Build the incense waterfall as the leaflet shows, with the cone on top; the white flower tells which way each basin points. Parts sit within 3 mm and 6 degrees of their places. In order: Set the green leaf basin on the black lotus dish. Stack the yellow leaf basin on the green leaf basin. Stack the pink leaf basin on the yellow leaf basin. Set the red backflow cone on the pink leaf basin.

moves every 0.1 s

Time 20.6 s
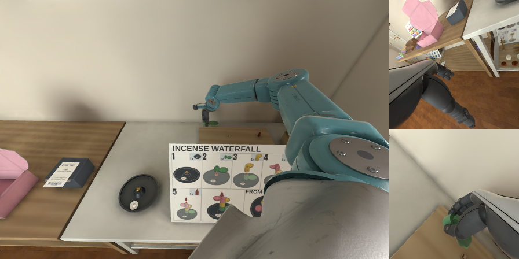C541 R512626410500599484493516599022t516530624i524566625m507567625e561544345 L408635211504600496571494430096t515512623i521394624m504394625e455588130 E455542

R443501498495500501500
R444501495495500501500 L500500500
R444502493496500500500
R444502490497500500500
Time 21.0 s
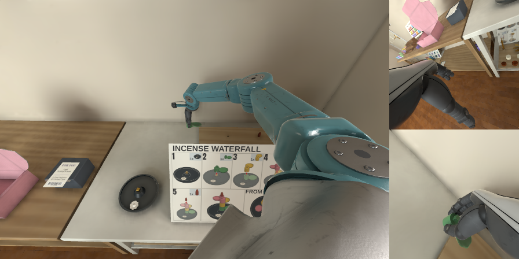C541 R489626408499597477493523597022t516530624i524566625m507567626e541548348 L408635211504600496571494430096t515512623i521394624m504394625e455588130 E455542

R444501486498500500500e452504494
R446501482499500500500e455502492
R447499478
R450500473
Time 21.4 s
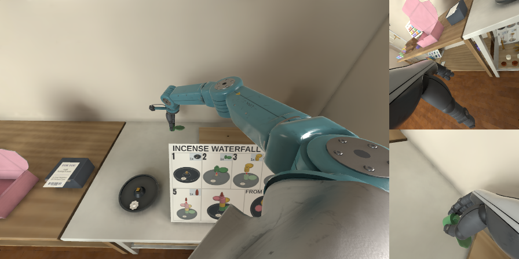C541 R466627400499597475493525596022t516530624i524566625m507567626e522550345 L408635211504600496571494430096t515512623i521394624m504394625e455588130 E455542

R453499469502500499500
R457498463503501499500
R461497458504501498500e479492492
R467496454505501498500e482489494
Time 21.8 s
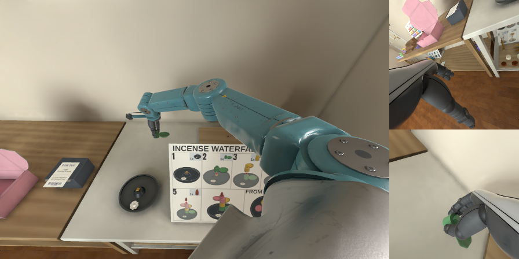C541 R448626386500598478494522597022t516530624i524566625m507567626e511549341 L408635211504600496571494430096t515512623i521394624m504394625e455588130 E455542

R471496450506500498500e484489494
R477496447507500498500t501520493m499487494
R483497445507500498500
R489497443507501498500
